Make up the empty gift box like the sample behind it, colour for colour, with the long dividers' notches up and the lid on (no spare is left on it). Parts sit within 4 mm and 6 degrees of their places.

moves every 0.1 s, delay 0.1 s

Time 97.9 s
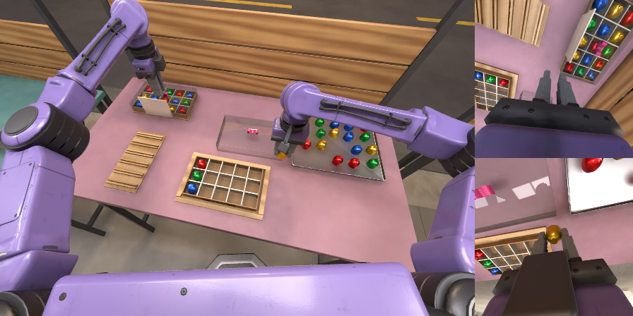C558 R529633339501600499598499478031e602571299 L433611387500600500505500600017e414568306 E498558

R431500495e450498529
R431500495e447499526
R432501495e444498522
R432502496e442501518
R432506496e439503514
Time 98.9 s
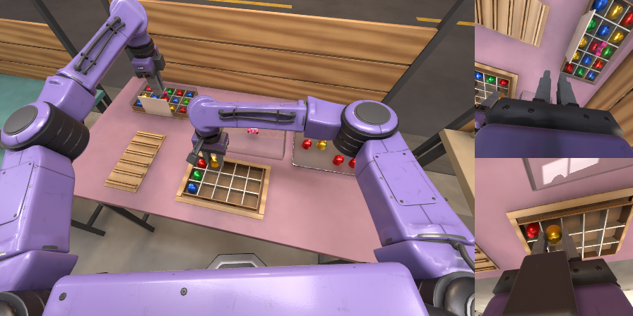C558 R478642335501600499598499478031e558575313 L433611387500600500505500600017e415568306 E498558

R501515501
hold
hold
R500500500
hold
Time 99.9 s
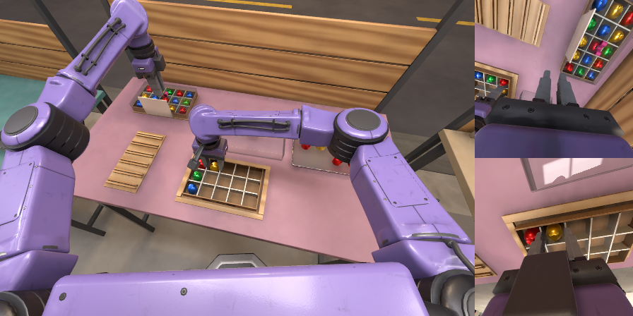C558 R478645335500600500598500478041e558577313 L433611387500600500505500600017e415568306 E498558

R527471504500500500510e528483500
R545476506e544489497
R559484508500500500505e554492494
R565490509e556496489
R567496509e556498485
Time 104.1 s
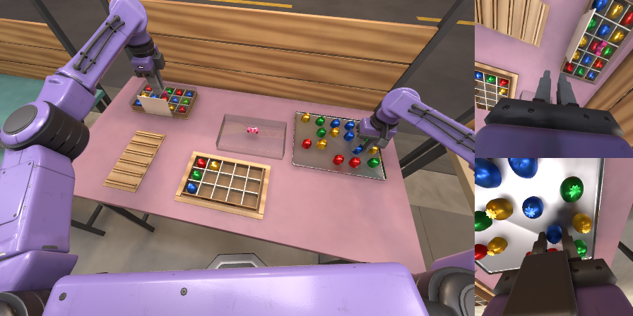C558 R609648353500600500598500478031e625576272 L433610387500600500505500600017e415568306 E498558

R500500500500500500494
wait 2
R500488500
R498475500
R486463497
R471461493
R455469490
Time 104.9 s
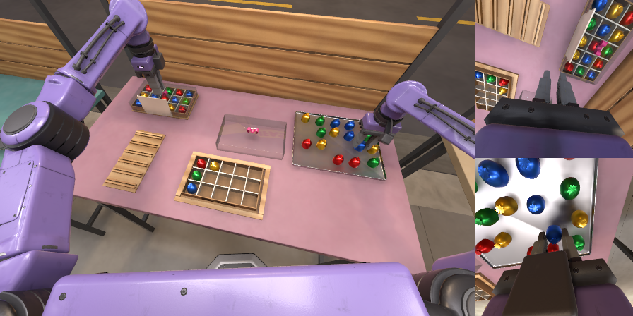C558 R606639352500600500598500478031e625573271 L433610387500600500505500600017e415568306 E498558

R445480488
R438490486e495499510
R436495486e494500514
R436498485e492500517
R436499485e488499521
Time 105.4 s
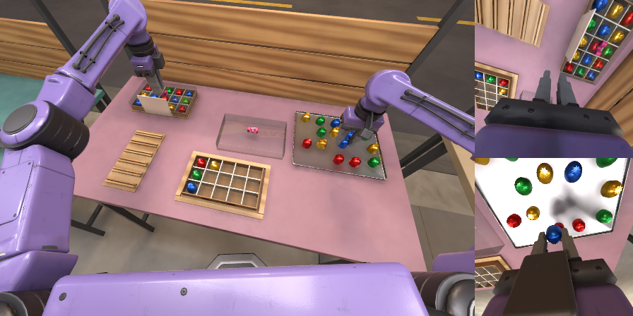C558 R581631347501600500598499478031e623571275 L433609387500600500505500600017e415567306 E498558

R436500485e485499524
R435500485e483499526
R436500486e480499528
R436500486
R436500486
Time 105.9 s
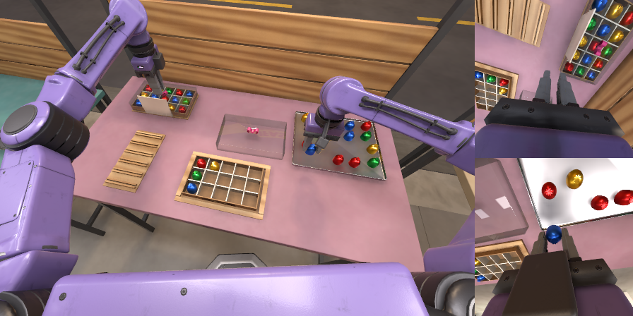C558 R553632341501600500598499478031e615571288 L433610387500600500505500600017e415568306 E498558

R436499485e468496532
R437500485e465498531
R437499485e462497530
R437499486e458496529
R436499486e455495527
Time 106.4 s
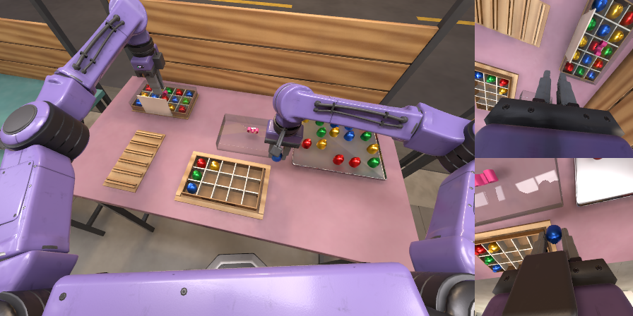C558 R524631334501600500598499478031e598569302 L433610387500600500505500600017e415567306 E498558

R436500486e450496525
R436501486e447497522
R437502486e447499518
R437503486e446501514
R438507485e445504510
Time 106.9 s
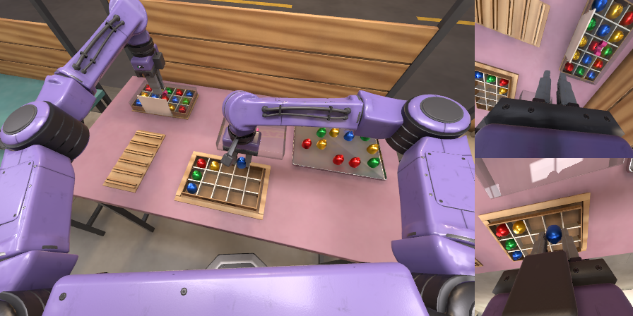C558 R496632328501600500598499478031e575568312 L433610387500600500505500600017e415568306 E498558

R441512486e446508507
R456522490e459514503
R474530495e475519501 Le500499501
R490532498e488519500
R498524501e497515499
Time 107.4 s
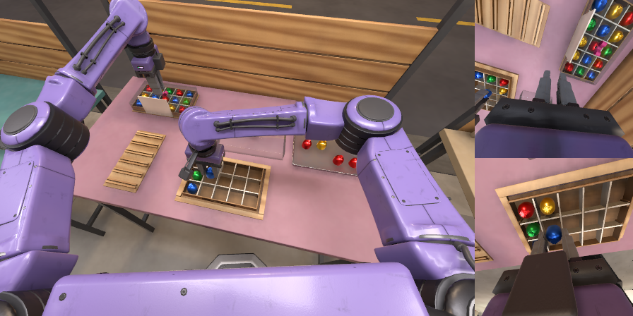C558 R476640323501600500598499478031e558573313 L433610387500600500505500600017e415568306 E498558

R501514501
hold
R500502499
hold
hold
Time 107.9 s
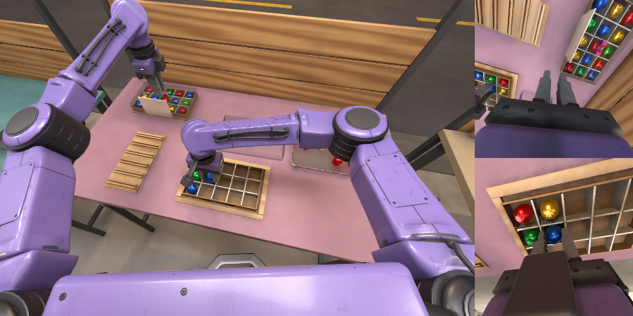C558 R475647324500600500598500478031e557577313 L433612387500600500505500600017e415569306 E498558

R500500500500500500510
R500500500500500500506
R501498500
R503487501
R508476504500500500505
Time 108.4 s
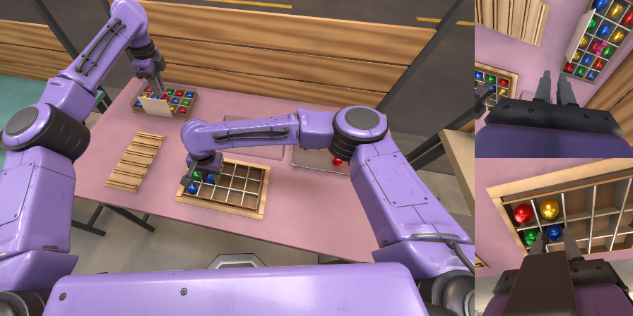C558 R475646323500600500598500478037e558576313 L433612387500600500505500600017e415569306 E498558

R524471510e524483501
R541475517e540488498
R555483522e550495495
R561490525e553497491
R562496525e552500488
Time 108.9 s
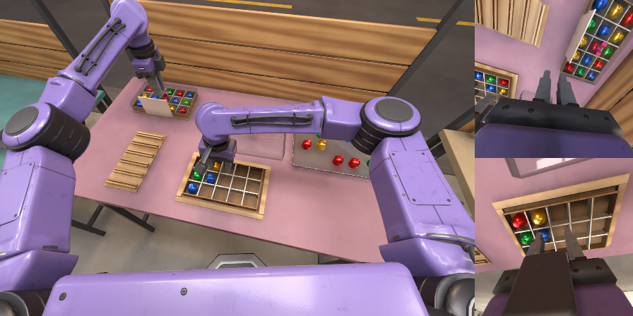C558 R490636330500600500598500478042e574571312 L433611387500600500505500600017e415569306 E498558

R561498525e549501486
R561500525e546502483
R562500525e543502481
R562501525e539503480
R562500525e536504479
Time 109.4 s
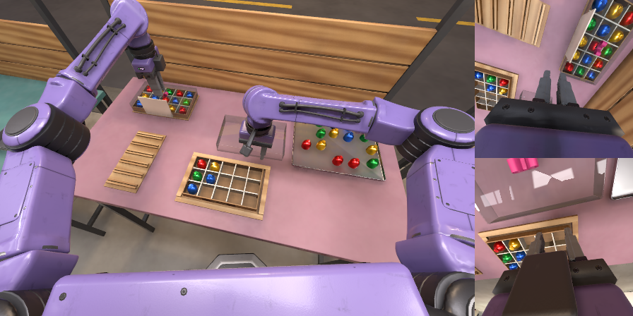C558 R518635341500600500598500478042e595572304 L433611387500600500505500600017e415569306 E498558

R561500525e531504480
R561500525e529504479
R561501525e525504480
R561503524
R557507523
